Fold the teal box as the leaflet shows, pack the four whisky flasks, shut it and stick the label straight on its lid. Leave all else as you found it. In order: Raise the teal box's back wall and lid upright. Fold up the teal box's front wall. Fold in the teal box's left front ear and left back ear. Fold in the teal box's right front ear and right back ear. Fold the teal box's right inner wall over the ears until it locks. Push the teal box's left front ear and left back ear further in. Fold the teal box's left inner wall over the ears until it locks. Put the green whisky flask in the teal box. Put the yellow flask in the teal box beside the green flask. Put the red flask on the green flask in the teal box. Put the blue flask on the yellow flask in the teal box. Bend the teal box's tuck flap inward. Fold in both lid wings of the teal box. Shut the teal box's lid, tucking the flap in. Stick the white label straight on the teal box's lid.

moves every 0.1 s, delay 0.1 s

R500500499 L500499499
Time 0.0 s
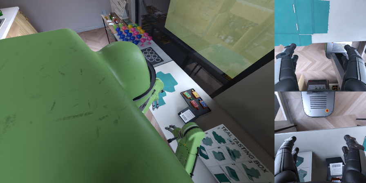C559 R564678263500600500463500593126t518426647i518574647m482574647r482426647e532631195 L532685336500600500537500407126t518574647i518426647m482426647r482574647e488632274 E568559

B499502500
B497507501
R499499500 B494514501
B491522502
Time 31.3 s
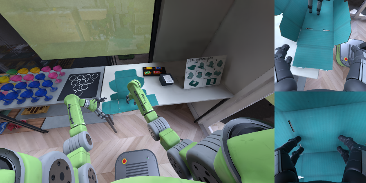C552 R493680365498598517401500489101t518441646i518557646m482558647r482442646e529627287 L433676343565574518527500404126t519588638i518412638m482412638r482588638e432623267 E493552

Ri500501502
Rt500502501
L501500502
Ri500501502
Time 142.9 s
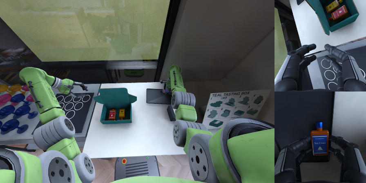C552 R573676388500600500506500600046t519469647i518530646m482530646r482468646e560602313 L404629349545585528471543415021t519519647i518481647m482481647r482519646e421594272 E493552

R500501498t500521493i500471490m500471490r500532489
R499486496500498500500i500471490m500471490
R496471492500496500500
R489466482500491500500
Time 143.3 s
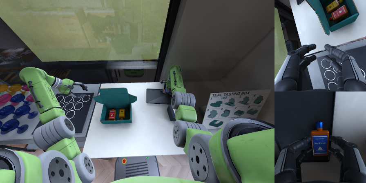C552 R573674387500600500505500600042t519470646i518529646m482529646r482471646e559602311 L404629349545585528471543415021t519519647i518481647m482481647r482519646e421594272 E493552

R481471470500485501500
R475478460500479500500
R471482455499475500500
R469484453499473500500
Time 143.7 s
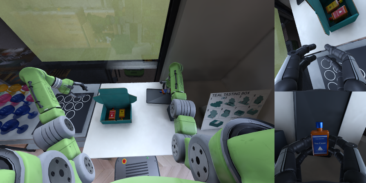C552 R566662376500600502484499599042t519470646i518529646m482529646r482471646e555604299 L404629349545585528471543415021t519519647i518481647m482481647r482519646e421594272 E493552

R469485452499473500500
R468487453498474500500e488508461
R467489454498475501500
R465493455498476501500
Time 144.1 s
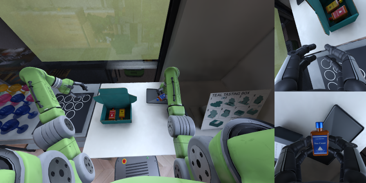C552 R552656356501600502447499585042t519470646i518529646m482529646r482471646e549608279 L404628349545585528471543415021t519519647i518481647m482481647r482519646e421594272 E493552

R462495456499477500500
R460498457499478500500
R460499460499478501500
R457500467499479501500
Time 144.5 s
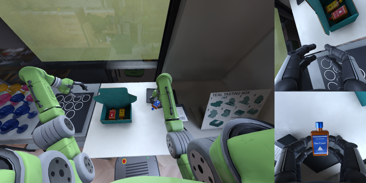C552 R536653337501600501421500561042t519470646i518529646m482529646r482471646e546610263 L404628349545585528471543415021t519519647i518481647m482481647r482519646e421594273 E493552

R452500475498481500500
R448499486498482500500
R445499494499483501500
R443499499500484501500
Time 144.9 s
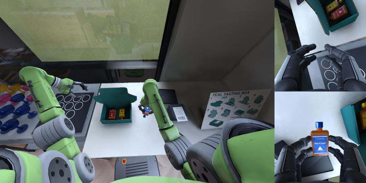C552 R515653327501600500407501536042t519470646i518529646m482529646r482471646e543612258 L404628350545585528471543415021t519519647i518481647m482481647r482519646e421594273 E493552

R442499502500485501500
R442500505500486501500
R443501506500486502500
R448505506500487502500
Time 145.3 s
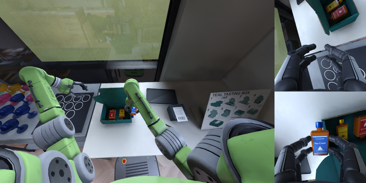C552 R490654328501600500401501514042t519470646i518529646m482529646r482471646e533610267 L404628350545585528471543415021t519519647i518481647m482481647r482519646e421594273 E493552

R455511506500489501500
R468521504501492501500
R482529502
R493530500501498502500
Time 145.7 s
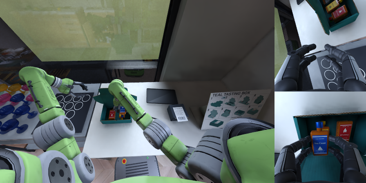C552 R471660331501600499400501497042t519470646i518529646m482529646r482471646e522611275 L404628349545585528471543415021t519519647i518481647m482481647r482519646e422594272 E493552

R499525500
R501514499
Re498513502
hold
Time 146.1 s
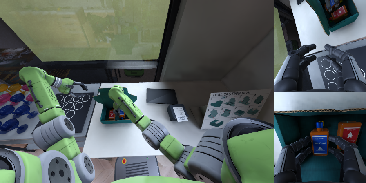C552 R469671331500600500400500496042t519470646i518529646m482529646r482471646e522616275 L404628349545585528471543415021t519519647i518481647m482481647r482519646e422594272 E493552

hold
hold
hold
R502499499
R502498499
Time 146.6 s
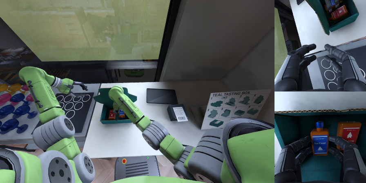C552 R469671331500600500400500496042t519470646i518529646m482529646r482471646e522617275 L404628349545585528471543415021t519519647i518481647m482481647r482519646e422594272 E493552

hold
Re497507503
Re497508503
hold
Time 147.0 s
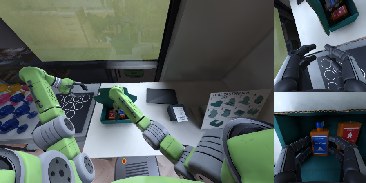C552 R469670331499600500400499496042t519470646i518529646m482529646r482471646e522618275 L404628349545585528471543415021t519519647i518481647m482481647r482519646e422594272 E493552

Rt500510498i500485496m500485496r500515496
R501499499500500500500t500501500i500499500m500499500r500501500
Rt500499500i500501500m500501500r500499500
Rt500499500i500501500m500501500r500499500
Rt500498500i500501500m500501500r500499500
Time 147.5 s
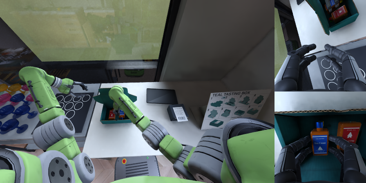C552 R469670331500600500400500496046t519468646i518531646m482531646r482469646e522618275 L404628349545585528471543415021t519519647i518481647m482481647r482519646e422594272 E493552

Rt500498500i500502500m500502500r500498500
Rt500494500i500508500m500507500r500493500
Ri500507500m500506500
Ri500505500r500495500
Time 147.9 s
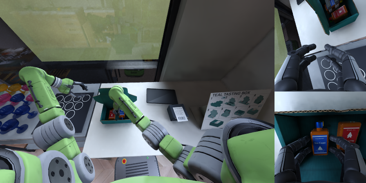C552 R469670331500600500400500496054t519464646i518535646m482535646r482465647e522618275 L404628349545585528471543415021t519519647i518481647m482481647r482519646e422594272 E493552

hold
R501497499
R501494499
R503485499
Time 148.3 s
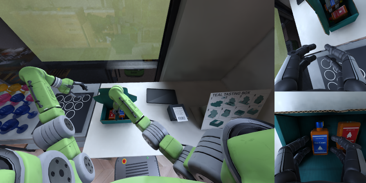C552 R469670331500600500400500496060t519462646i518538646m482537646r482462646e522618275 L404628349545585528471543415021t519519647i518481647m482481647r482519646e422594272 E493552

R505473498501498501500
R513465496501493504500
R524462493502488507500e520496487
R535464489504483510500e529502480
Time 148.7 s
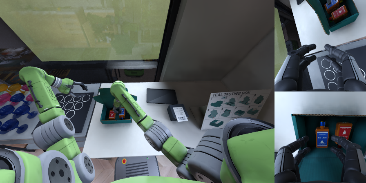C552 R473658330495600501401495489060t519462646i518538646m482538646r482462646e525615273 L404628349545585528471543415021t519519647i518481647m482481647r482519646e422594272 E493552

R544469487505477512500e535507475 Le500499501
R538479488504480510500
R519491494501490505500
hold
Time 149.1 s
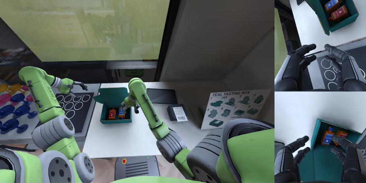C552 R487646326479598505409482462060t519462646i518538646m482538646r482462646e537617264 L404628350545585528471543415021t519519647i518481647m482481647r482519646e421593273 E493552

hold
hold
R501499498
hold
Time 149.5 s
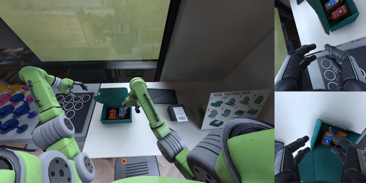C552 R488646326479598504410482461060t519462646i518538646m482538646r482462646e538617263 L404628349545585528471543415021t519519647i518481647m482481647r482519646e422593272 E493552

B496505498
B488515496
B480526493
B473535491
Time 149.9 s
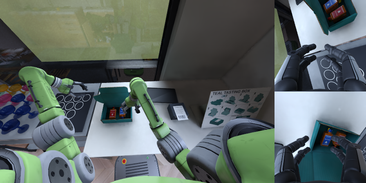C552 R487646324478598503410481461060t519462646i518538646m482538646r482462646e537616263 L403628349544585527471542414021t519519647i518481647m482481647r482519646e421593271 E493552

B467542489
B464546488
B463548487
B463547487
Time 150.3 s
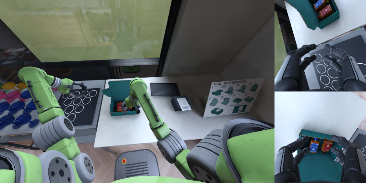C552 R488646325479598504410482461060t519462646i518538646m482538646r482462646e541617266 L404628349545585528471543415021t519519647i518481647m482481647r482519646e424593275 E493552

B465544487
B470539489
B476531492
B482522494
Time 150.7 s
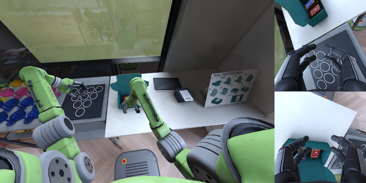C552 R488646326479598504410482461060t519462646i518538646m482538646r482462646e540617266 L404628350545585528471543415021t519519647i518481647m482481647r482519646e424593275 E493552

B490512496
hold
hold
hold
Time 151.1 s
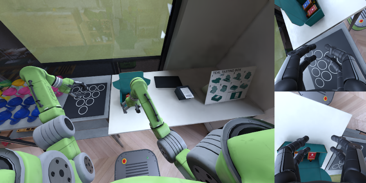C552 R489646326479598504410482461060t519462646i518538646m482538646r482462646e539617264 L405628350545585528471543415021t519519647i518481647m482481647r482519646e422593273 E493552

hold
R498498497501500500500
hold
hold
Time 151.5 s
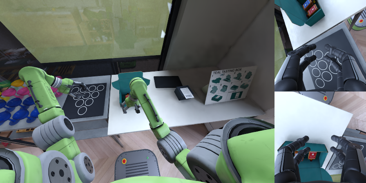C552 R488646325479598504410482461060t519462646i518538646m482538646r482462646e538617263 L404628349545585528471543415021t519519647i518481647m482481647r482519646e422593272 E493552

hold
hold
R516495514504494503500t500506500i500495500m500495500r500506500 L515493508498496497500
R531490529508487507500t500511500i500489500m500489500r500511500e504502503 L527486516497491493500e506498508
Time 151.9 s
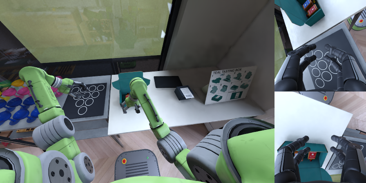C552 R488646326478597504410482460060t519462646i518538646m482538646r482462646e538617263 L405628350545585528472543414021t519519647i518481647m482481647r482519646e422593272 E493552

R537489535509485508500t500512500i500488500m500488500r500512500e506499503 L532483519496490492500e507499510
R537490535509485508500t500512500i500488500m500488500r500512500 L533483519496490492500
R537489535510485508500t500504500i500495500m500496500r500505500 L533484520496490492500
R536489535510485507500t500506499i500491498m500492498r500509498 L532485519496490491500e507497510
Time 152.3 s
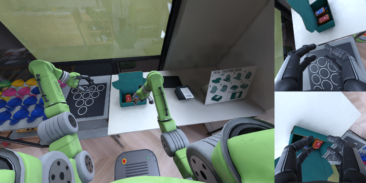C552 R503641342464593511425478438032t519476646i518525647m482525646r482475647e542617267 L418621359551581530490539409021t519519647i518481647m482481647r482519646e424592276 E493552

R536489535510485507500t500502500i500498500m500499500r500502500 L531484519497490491500
R536489534510485507500t500504500i500496500m500496500r500504500 L531484519497490492500
R536489534510485508500t500501500i500499500m500499500r500501500 L532483519497490492500
R536490535510485508500t500509497i500487496m500487496r500514496 L532485518496490491500
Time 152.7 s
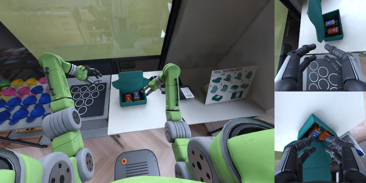C552 R519635358451586513444481420024t519480646i518521646m482521646r482479646e548615278 L432613368556576533509534406021t519519647i518481647m482481647r482519646e428589280 E493552

R536490535510485507500t500501501i500499501m500499501r500501501 L532485518496490491500
R534489534510486507500t500503499i500495499m500495499r500505499 L531485519497491492500
R527491533513488506500t500496502i500505502m500504502r500495502 L530488517497491493500
R517493531517491504500 L530493515497492493500
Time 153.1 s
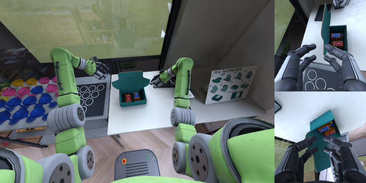C552 R533631373438577513466488407015t519484646i518515645m482516645r482485645e556610293 L446607376560571537527526407021t519519647i518481647m482481647r482519646e432587283 E493552

R503496528522496502500 L530501511498494494500
R491498524525500500500m500502501 L527507508499496496500
R490500514517501499500 L516506503
hold
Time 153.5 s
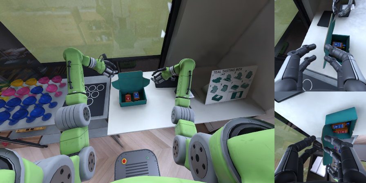C552 R534629386435569531472516405021t519481647i518519646m482519646r482482646e559615297 L459608382562568539536520409021t519519647i518481647m482481647r482519646e437588285 E493552

hold
L499500499500499500500
hold
hold
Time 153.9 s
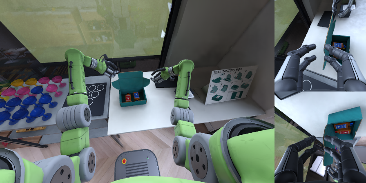C552 R534629387435569533471519406022t519481647i518519646m482519647r482482646e559616296 L459608382561568540537520409021t519519647i518481647m482481647r482519646e438588285 E493552

hold
hold
R499499498
R497499498 L499499498
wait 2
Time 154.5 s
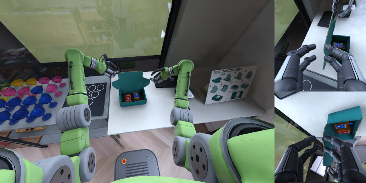C552 R533630386435569533471519406022t519481647i518519646m482519647r482482646e558617296 L459608382561568540537520409021t519519647i518481647m482481647r482519646e437589285 E493552

hold
R491509500t500505500i500496500m500495500r500504500 L509509499t500495500i500504500m500505500r500496500
R481519500501499500500 L519518500501500500500t500494500i500505500m500506500r500495500
R477522500t500506500i500496500m500495500r500505500 L522522500t500494500
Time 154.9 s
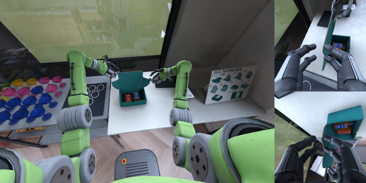C552 R530633387435569533471519406018t519483647i518517646m482517647r482483647e558617296 L461611382561568540537520409018t519516647i518482647m482483647r482518647e438589284 E493552

R480519500t500506500i500495500m500495500r500505500 L520519500t500494500i500505500m500506500r500495500
R487512500t500505500m500495500r500505500 L513512500t500494500i500505500m500506500r500495500
R494505499t500506500i500495500m500495500r500505500 L506505499t500494500i500505500m500506500r500495500
R497501499t500506500i500495500m500495500r500505500 L503502499t500494500i500505500m500506500r500495500
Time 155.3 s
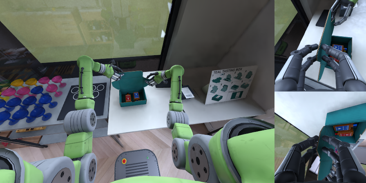C552 R523640387435568533472519406006t519490647i518512646m482511647r482489647e554621294 L468618382561568541537521409004t519509647i518488647m482490647r482512647e442594283 E493552

R498501499t500500499i500495500m500495500r500505500 L502501498503501500500t500500499i500505500m500502499r500495500
R499501499i500498500m500495500r500505500 L502502494512502502500t500501499i500501500m500501499r500495500
Rt500510496i500489495m500489495r500511495 L502503489521503504500t500495498i500507497m500509496r500495498
Rt500520491i500480489m500479488r500522487 L502504487526504505500t500485494i500519490m500521490r500484491
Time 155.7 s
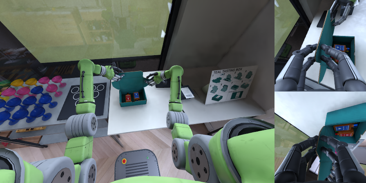C552 R522640387435568533472519406002t519491647i518509647m482508647r482492648e554622293 L469619381561564548534533412002t518508646i518489648m482490647r482508647e443598279 E493552

Rt500525487i500472483m500469480r500530480 L501505488528505505500t500479489i500530482m500531482r500473483
Ri500472482m500469480 L501507489528505505500t500479488i500535479m500532480r500469480
Ri500471482r500528482 L500508490527504506500i500535478r500468480
L500509490527503507500t500481489
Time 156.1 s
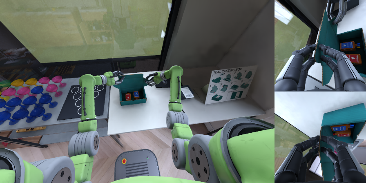C552 R522641387435568533472519406000t519495646i518508646m482507646r482494645e554622294 L470620377561545566525568431000t519502645i518489647m482494646r482508646e444611264 E493552

Rm500470481r500527483 L500510491528503507500t500482489i500534479
L500512492528503507500
L499513493527502508500
R500498499500500500500 L499514495527502509500
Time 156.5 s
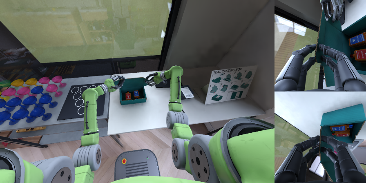C552 R522641387435568533472519406000t519495646i518508646m482507646r482494645e554622294 L470623374560521577515592463000t519502645i518489647m482494646r482507646e446623252 E493552

L499515497527501509500
L499516498527500508500
L499516499527500508500
L499516500528500507500r500470481
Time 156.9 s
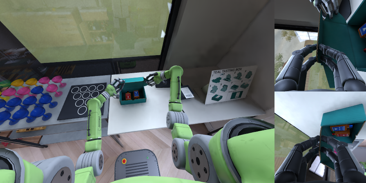C552 R522640387435568533472519406000t519495646i518508646m482507646r482494645e554622294 L470628373561496579503600502000t519502645i518490647m482494646r482507646e447632248 E493552

L499516502528500506500
L499515503527499505500
L499514504527499504500
L499514505527499504500
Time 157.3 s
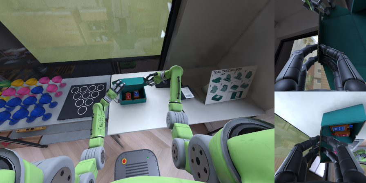C552 R522640387435568533472519406000t519495646i518508646m482507646r482494645e554622294 L470632374562469572495590543000t519502645i518490647m482494646r482506646e446639253 E493552

L498512506525499504500
L498508504516499502500
hold
hold
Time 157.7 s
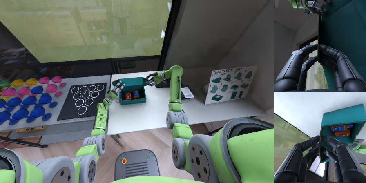C552 R522640387435568533472519406000t519495646i518508646m482507646r482494645e554622294 L470635375564451560491572568000t519503645i518490646m482494646r482506646e444639266 E493552

hold
hold
R500499500
R501499500
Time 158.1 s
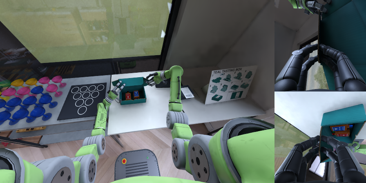C552 R522640387435568533472519406000t519495646i518508646m482507646r482494645e554622294 L470635376564451560491572568000t519503645i518490646m482494646r482507646e444639267 E493552

R501498500
hold
hold
L499501497494499499500t500485492i500525487m500525486r500477487
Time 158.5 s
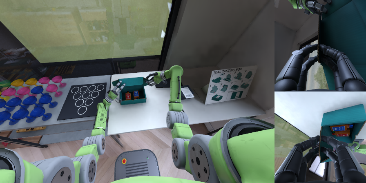C552 R522640387435568533472519406000t519495646i518508646m482507646r482494645e554622294 L470635376564451560491573568000t519503645i518490646m482494646r482507646e444639267 E493552

Rt500521488i500471481m500469480r500527484 L499500495489499498500t500495497i500509496m500509496r500492496
L498498493484500498500t500501500i500499500m500499500r500501500
L498495493479500497500i500499500r500501500
L498492491473500496500t500501500i500499500m500499500r500502500
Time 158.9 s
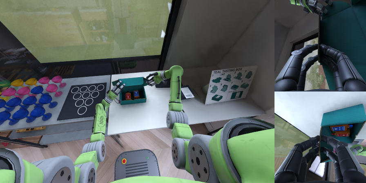C552 R522640387435568533473519406000t519495646i518508646m482507646r482494646e554622294 L470634374563462568493584554000t519504646i518488647m482491647r482507646e445640259 E493552

L497488489469500496500t500502500i500499499m500500499r500503500
L491484485469499494500t500507500i500496499m500496499r500506500
L485480480470499493500t500513500i500490499m500490498r500511500
L481479477472501495500t500513500i500487499m500489499r500511500
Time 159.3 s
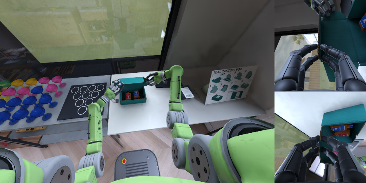C552 R523640387435568533472519406000t519495646i518508646m482507646r482494646e554622294 L467629369561491579500599511008t519509646i518484647m482488647r482511646e447638245 E493552

L478479478476503499500t500509501i500493500m500492500
L479483484486507509500t500505501i500499501m500497501
L482488492496513520500i500503500
L484490497501516525500i500503500
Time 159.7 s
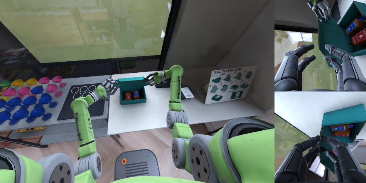C552 R523640388435568533472519406000t519495646i518508646m482507646r482494646e554622294 L459622361565517574492598484028t519520647i518476647m482479647r482521646e446631244 E493552

L485490499503517527500
L486490498505518528500
L486489497505518528500
L486489497504517528500
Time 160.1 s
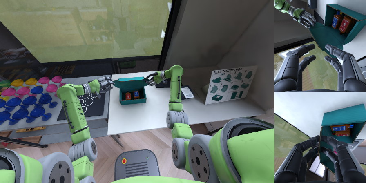C552 R523640387435568533472519406000t519495646i518508646m482507646r482494646e554622294 L452619360570542558451587497026t519521647i518478647m482479647r482521646e439625257 E493552

L486490498505517528500
L488493501507518526500
L490497505509519523500
L492502510514520519500
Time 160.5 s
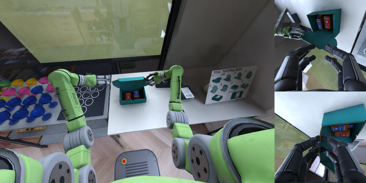C552 R523640387435568533472519406000t519495646i518508646m482507646r482494646e554622294 L446616360562564546423560521026t519521647i518479647m482479647r482521646e434616269 E493552

L493507514518521516500
L494510516519522514500
L494510517519522513500
L494510517519522512500
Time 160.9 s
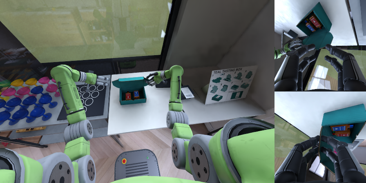C552 R523640387435568533472519406000t519495646i518508646m482507646r482494646e554622294 L443620367561567543425531559026t519521647i518479647m482479647r482521646e432615277 E493552

L494509516520523513500
L494509516520523513500
L496510516519522513500
L501513515517519511500
